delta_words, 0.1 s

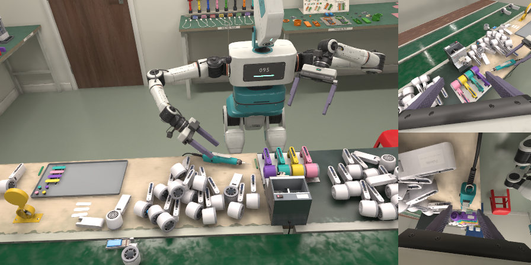R 6 929 1070, 75 62 -25, 32 0 95, 75. L 389 709 1049, -38 71 -59, -84 0 54, 128. Base. Camera 1752, -4 61 79, 100 6 0

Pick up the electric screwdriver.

R right 2 down 28 L right 0 B500500500
